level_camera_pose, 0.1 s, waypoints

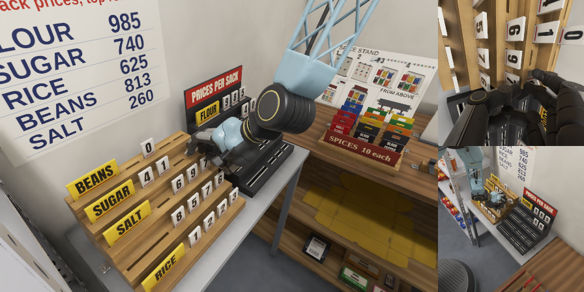R -19 419 489, -51 77 39, -60 -64 47, 6, tips 0 7 164, 30 50 178, 0 36 178, -30 -25 119. Camera 1364, 0 61 80, 100 -1 0
R495605372449577539440436547006t500500500i500500500m500500500r500500500

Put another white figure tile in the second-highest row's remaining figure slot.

R495605372449577539440436547004t500502499m500501501
